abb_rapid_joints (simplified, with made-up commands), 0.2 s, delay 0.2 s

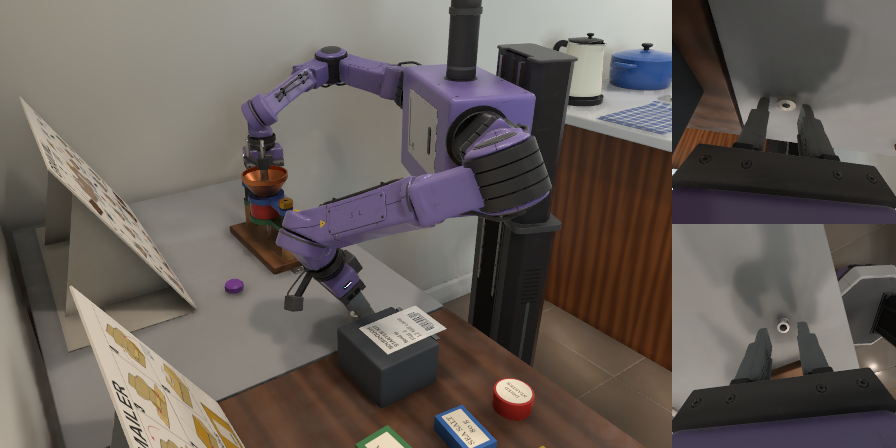R joints 102 56 72 112 -58 -96 -14, 469 -219 48, 0 0 -100, -99 -14 0, 33. L joints 135 68 25 118 -31 -94 -97, 326 297 20, -46 -20 -87, 39 -92 0, 36. Torso joints 648. Base. Camera 489 1142 613, -13 -89 -44, -99 16 -2
T_ROB_R: MoveAbsJ [102.2,55.9,71.6,111.8,-57.6,-95.9,-14.5], v10, fine, tool0;
T_ROB_R: g_MoveTo 33.4;
T_ROB_L: MoveAbsJ [134.7,67.8,25.0,118.4,-30.6,-94.4,-97.1], v10, fine, tool0;
T_ROB_L: g_MoveTo 36.3;
Set_torso [648.0];
Set_base [0.0,0.0,0.0];

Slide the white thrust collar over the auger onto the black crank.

T_ROB_L: MoveAbsJ [134.6,68.3,24.9,118.5,-31.3,-93.9,-97.5], v10, fine, tool0;
T_ROB_L: g_MoveTo 0.3;
